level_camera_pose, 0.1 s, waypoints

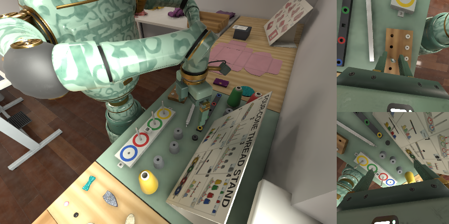R 51 360 326, 0 100 0, 43 0 -90, 110. L 75 519 689, -26 89 -37, -83 0 56, 32. Base. Camera 604, -4 75 66, 100 6 0
R513590332500600500543500410110 L519630422474589463417500556032 B500500500

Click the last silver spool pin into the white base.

hold
